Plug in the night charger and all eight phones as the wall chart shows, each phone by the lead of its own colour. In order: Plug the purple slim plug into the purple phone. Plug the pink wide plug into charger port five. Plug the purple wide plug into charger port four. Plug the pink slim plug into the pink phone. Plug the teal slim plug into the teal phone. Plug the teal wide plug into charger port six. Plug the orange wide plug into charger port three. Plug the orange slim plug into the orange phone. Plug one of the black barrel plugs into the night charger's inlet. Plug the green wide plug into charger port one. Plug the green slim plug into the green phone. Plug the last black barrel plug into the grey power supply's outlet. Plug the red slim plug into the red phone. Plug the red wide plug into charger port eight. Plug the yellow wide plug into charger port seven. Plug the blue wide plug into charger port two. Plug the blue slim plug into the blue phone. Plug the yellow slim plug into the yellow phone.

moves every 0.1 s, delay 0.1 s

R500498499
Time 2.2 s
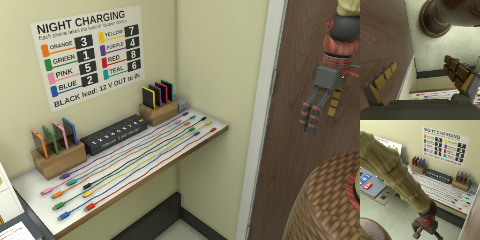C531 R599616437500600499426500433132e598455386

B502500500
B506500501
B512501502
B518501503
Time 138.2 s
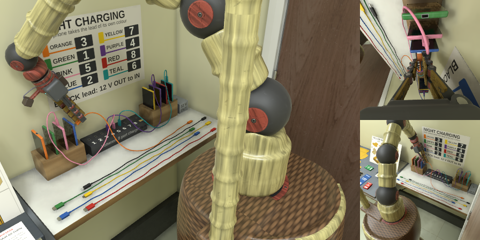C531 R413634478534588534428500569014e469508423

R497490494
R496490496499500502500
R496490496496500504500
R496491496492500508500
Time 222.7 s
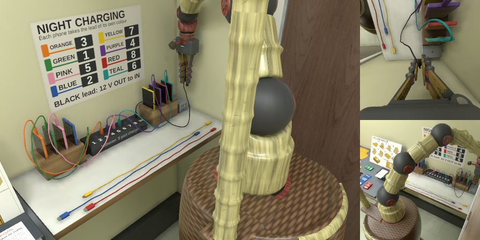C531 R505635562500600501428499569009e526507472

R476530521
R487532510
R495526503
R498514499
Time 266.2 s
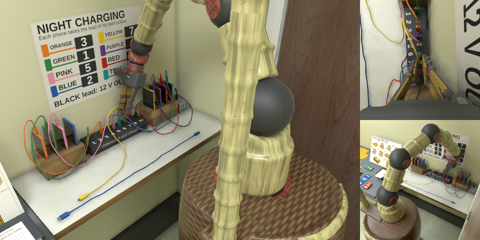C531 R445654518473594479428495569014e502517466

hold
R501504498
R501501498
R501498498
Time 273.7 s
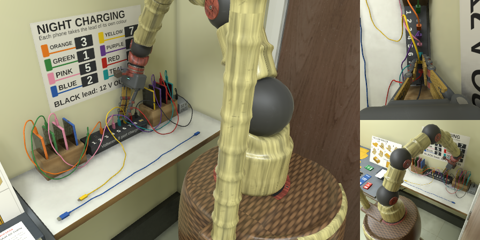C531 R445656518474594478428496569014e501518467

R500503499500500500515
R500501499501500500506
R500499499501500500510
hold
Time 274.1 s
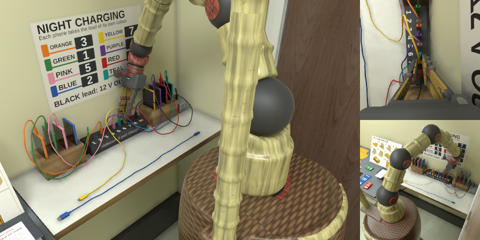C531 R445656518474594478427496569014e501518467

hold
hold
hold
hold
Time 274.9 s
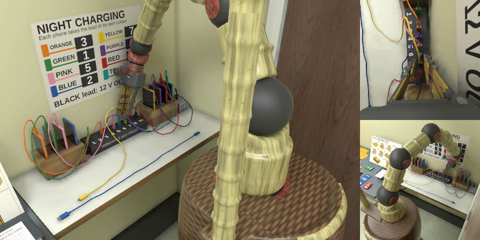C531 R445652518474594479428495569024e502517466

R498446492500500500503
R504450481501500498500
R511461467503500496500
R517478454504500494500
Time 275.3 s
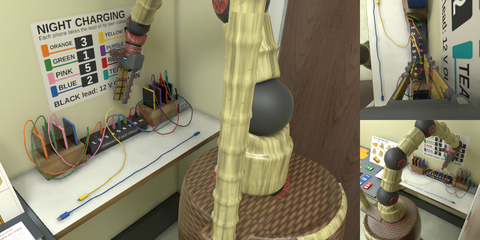C531 R445633513475595480428495569024e506504457

R521490448505500493500
R524499446505500492496
R523499447505500492500
R523499447505500492500
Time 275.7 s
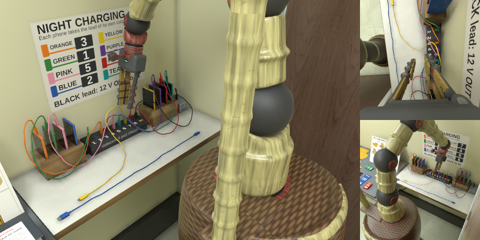C531 R454629492484598488428496569027e510492440

R523499446505500493506
R521500445506500493500
R516501445506500492500
R506504444504501493500
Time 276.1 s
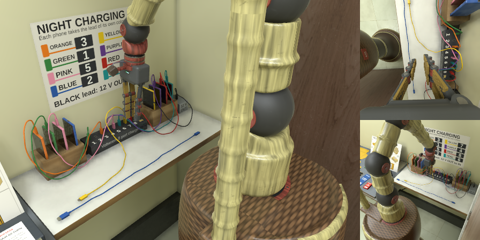C531 R462629471493600497428497569023e516484423

R495507445503501495500
R483510448501501497500
R474512452500502499500
R467513456
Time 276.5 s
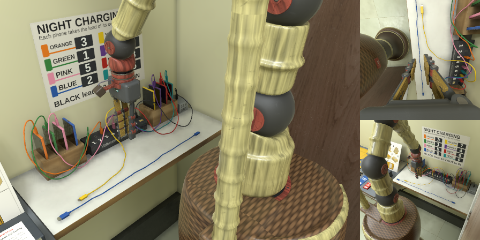C531 R459633449500600502429499570023e515482412

R464514458498502501500
R462513459498502501500
R462514459499502501500
R461513459499502501500
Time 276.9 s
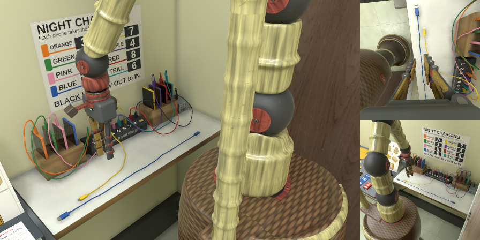C531 R444639432501600502431499572023e504485408

R462515460499502501500
R465518463498502501500
R469523467498502501500
R479530477
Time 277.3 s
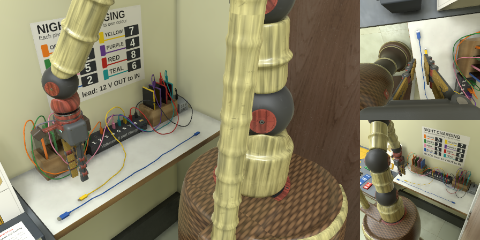C531 R429646416501600502433499574023e491491403

R489536487
R497535495
R499528500
R501516501
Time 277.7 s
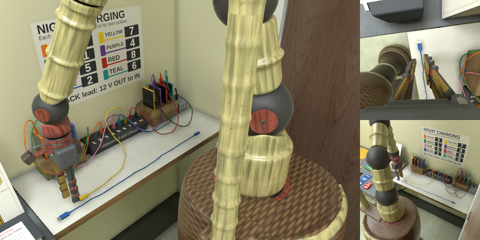C531 R424660411501600501433500574023e480500401

hold
hold
hold
hold
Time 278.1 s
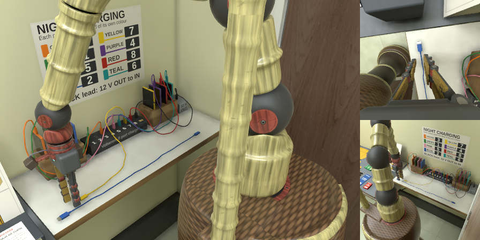C531 R424663411500600501433500574023e477503402

hold
hold
R501498501
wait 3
R496504496500496501500
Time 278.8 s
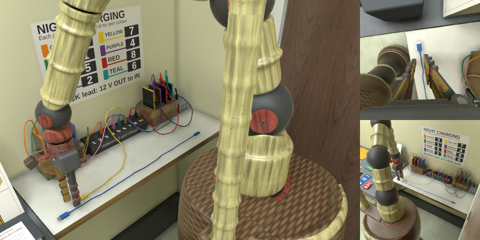C531 R424663411500600501433500574023e477503402

R491510492500493501500
R490513491500493500500
R492512493500494500500
R496509496
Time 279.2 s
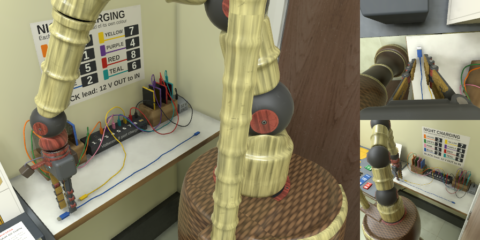C531 R421667408500600501427499569023e474506401

R501508499
R502507500
R502506500
R501503500
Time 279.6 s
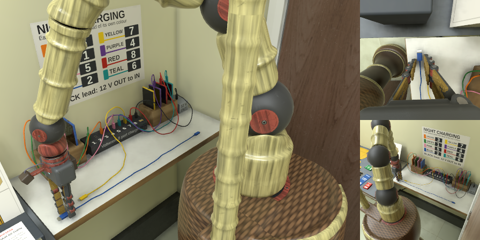C531 R420671408500600501426499567023e471510401

R501501500
hold
R501501500500500500490
hold
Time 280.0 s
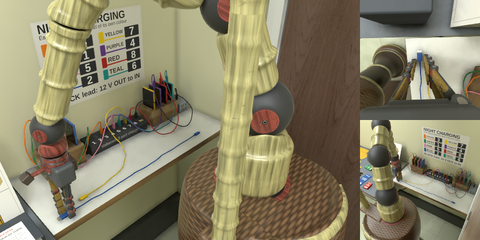C531 R420672408500600500426500567023e470510401

hold
hold
hold
hold
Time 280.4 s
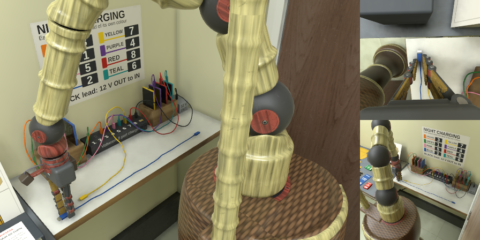C531 R420672408500600500426500567015e470510401

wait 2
R505486505
R508470509
R512454515
R515450520
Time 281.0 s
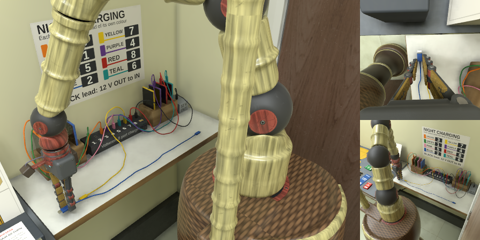C531 R421665410500600500426500567014e474506402

R513454531502500498500
R511463542504501496500
R508472550505501494500
R507478555506501494500
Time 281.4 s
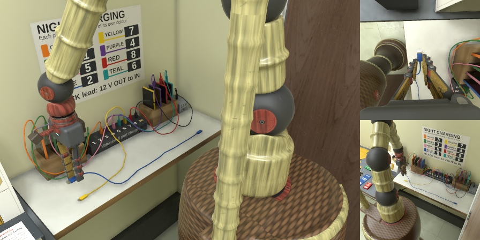C531 R426648424502600503426499568014e486495405

R507481556506501494500
R508481556506501494500
R508481556506501494500
R507481556507500495500
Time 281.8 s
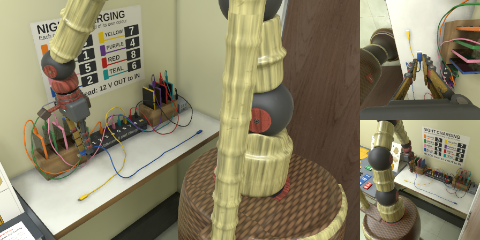C531 R429641446510599510427500569014e488494413

R502483556508500494500
R496485554509501493500
R485490547511501490500
R475495540513500488500
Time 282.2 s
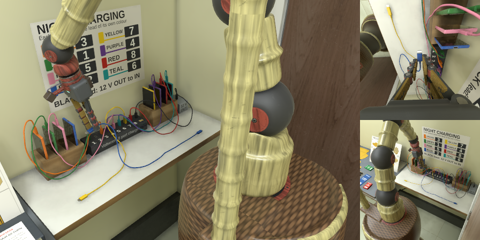C531 R428635468518596519428500569014e486496420

R468498530513499488500
R468500520512500490500
R476499506508500494500
R485497496
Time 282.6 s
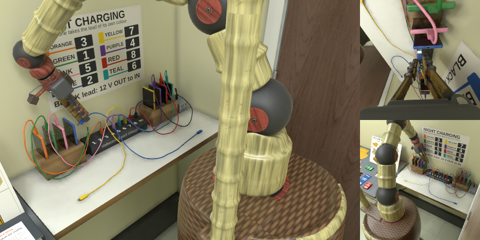C531 R416634479533588533428500569014e472507423

R492493492
R496491493
R497491495499500501500
R497491497498500503500
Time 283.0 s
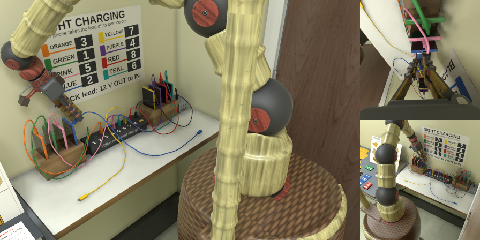C531 R412632476533588535428500569015e469509421

R495490496494500506500
R496491495490500510500
R497493495487500512500
R498495496487500512500
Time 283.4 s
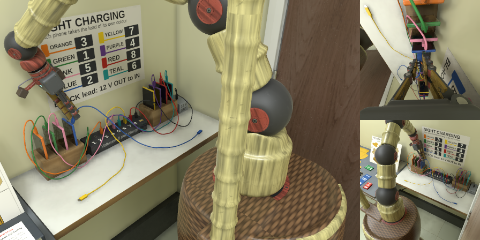C531 R410630474525593526428500569015e472505422

R498497498492500508500
R499498499497500504500
R500499499
R501499501500500501493
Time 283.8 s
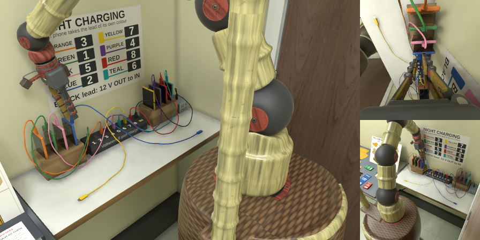C531 R409629474516597517428500569015e477502424

R508498509
R515498520
R522498533501500501500
R526502540502500502500
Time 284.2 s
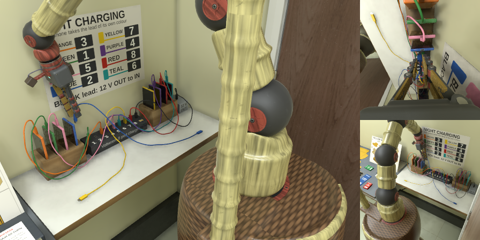C531 R412629479515597517428499569014e479501425

R524512538503500502500
R519524530
R511535517502500500500
R504540507
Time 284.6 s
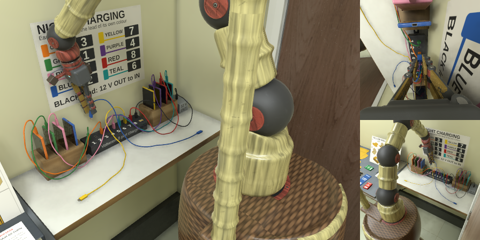C531 R421636493513597519428496569014e482503432

R502537500
R502527499
R502514499
hold
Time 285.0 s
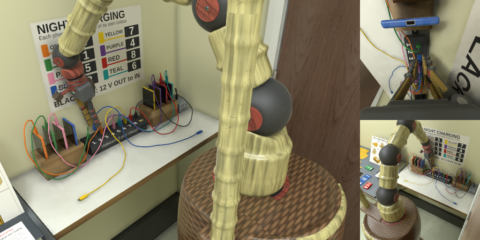C531 R421650494513597520428496569014e477510436

hold
hold
hold
hold
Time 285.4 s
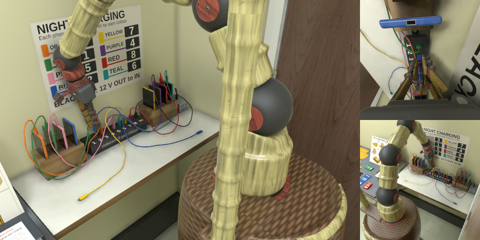C531 R421650494513597520428495569014e477511437

R500503498503500497500
R499507496506500494500
R499509496506500494500
R499507499
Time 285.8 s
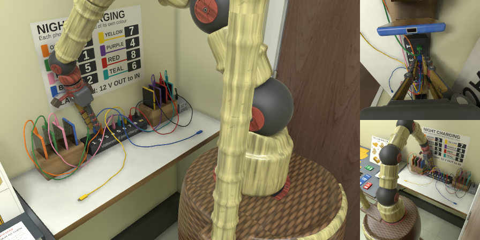C531 R421652493518595525428496569014e474513435

R501506500
R503506500
R503508500
R502510500
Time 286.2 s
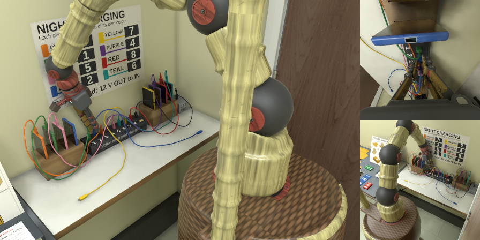C531 R420654493519594526428495569014e472516435

R501508500
hold
hold
hold
R501505500
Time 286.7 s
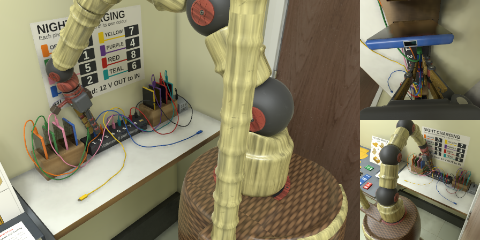C531 R420656493520594526428496569014e471517436

R501506500500500501514
R501504500500500501506
R501501500500500501510
R501500500
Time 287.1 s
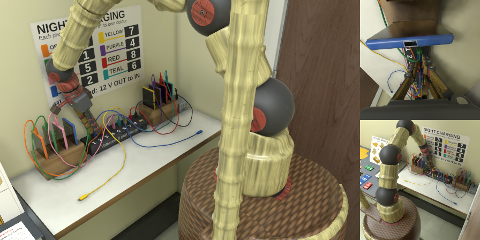C531 R420656493520594526428496569014e471517436

hold
hold
R503495499
R503483500
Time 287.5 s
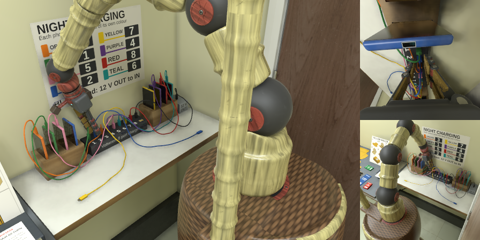C531 R420656493519595526428496569024e472517436

R503468502
R504453503
R507447503499500500496
R517449499498500501500
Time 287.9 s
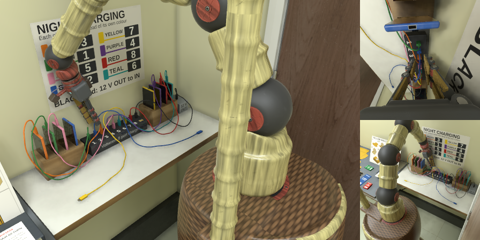C531 R421643493519595526428495569024e476510433

R530459493496500502500
R542474487495500503506
R550488483493500504500
R554498481492500504500
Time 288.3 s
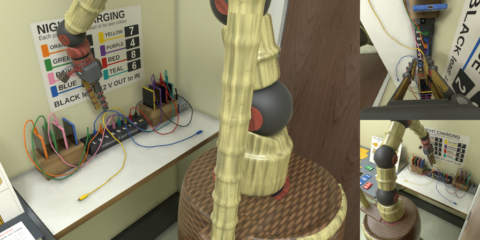C531 R434629490515597522427496569020e489497429

R554499481492500505500
R554499481492500505500
R555499482492500505500
R555500485492500505500
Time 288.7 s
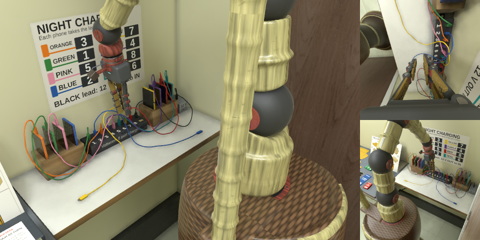C531 R455629482507599511427497569020e505488425

R556502490492500504500
R555504500494500503500
R554507510495501502500
R551510521
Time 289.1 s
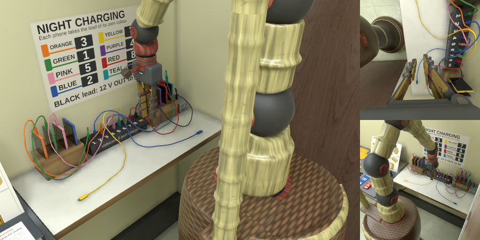C531 R477631480500600502427499569020e519483423

R547513529499500500500
R543514535
R540514538
R539513539
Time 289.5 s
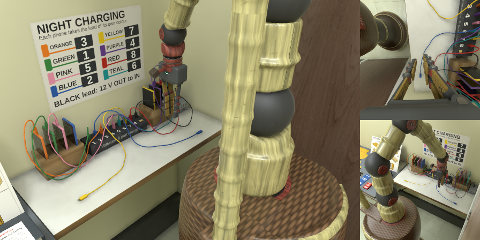C531 R496636492499600499428500569020e525485431

R539513539
R539514539
R538515539
R535518536
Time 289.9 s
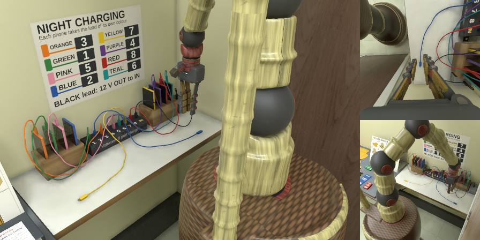C531 R511643508499600499428500569020e529491443

R530523531
R520531521
R510535511
R503534503
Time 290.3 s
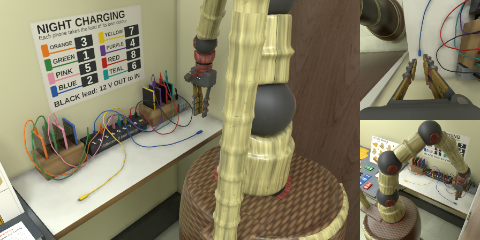C531 R522653519499600499428500569020e533499456

R500527500
R499515499
hold
hold
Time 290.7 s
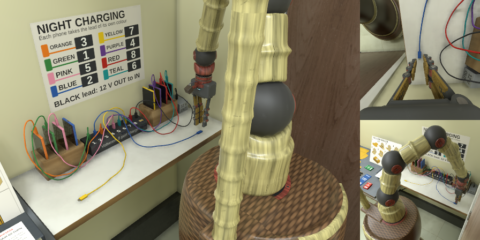C531 R522663520500600500428500569020e532506463

hold
R500499499
hold
hold
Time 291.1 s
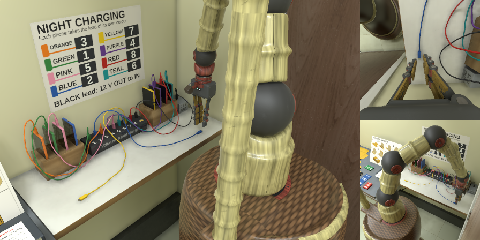C531 R522663520500600500428500569020e532506462

R500498498
hold
hold
R500499498
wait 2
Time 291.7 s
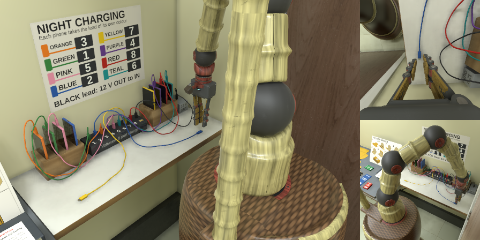C531 R522663519500600500428500569020e532506462

R494503493500502500500
R490508488500504500500
R489512487500504500500
R492511491500504500500
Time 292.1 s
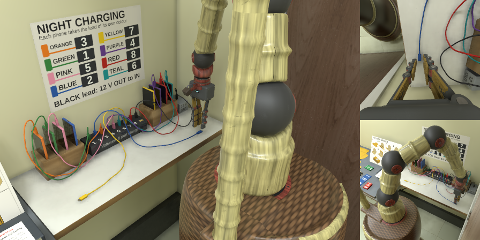C531 R520665517500600500429500571020e531507463

R495510494
R498508497
R500507498
R500506498
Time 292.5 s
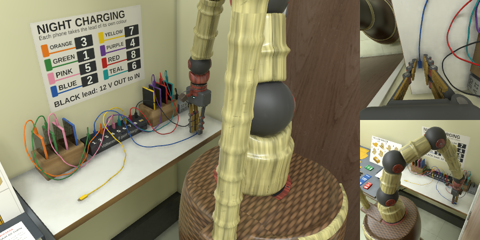C531 R518670515500600499432500573020e529510464

R500504498
R500501499
hold
R500501499500500500490
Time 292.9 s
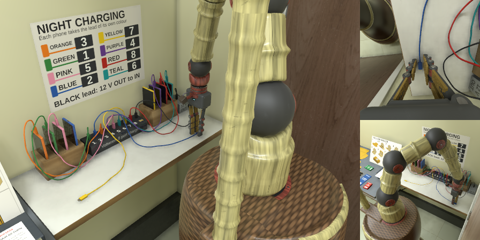C531 R518672515500600500432500573020e529511465

hold
hold
hold
hold
hold
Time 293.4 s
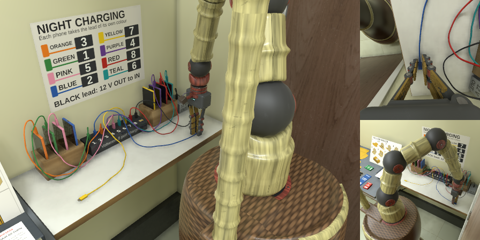C531 R518672515500600500432500573012e529511465

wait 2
R497486495
R492470491
R486453489
R480449486
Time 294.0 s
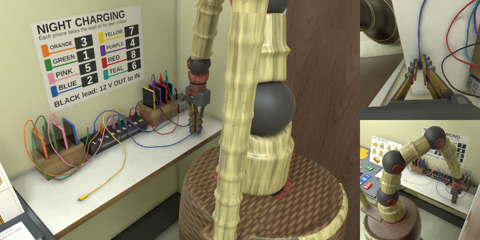C531 R516667514500600500432500573011e528507462

R469452489498499502500
R459459493495498505500
R451467499493498507500
R447472501492498507500
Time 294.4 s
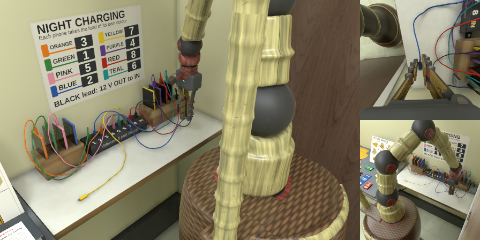C531 R505649509497600498431500573011e526496450

R446476501492498507500
R446476501493498508500
R447478506493498509500
R449481512492498509500
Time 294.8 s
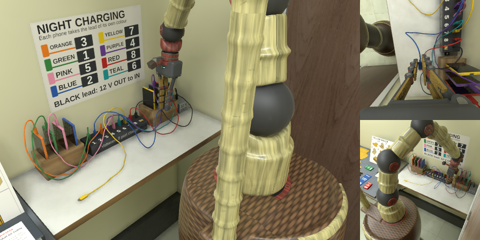C531 R483639510489599488429501571011e520496450

R455488521490499510500
R460494528489500512500
R467498534488500513500
R473499536489500512500
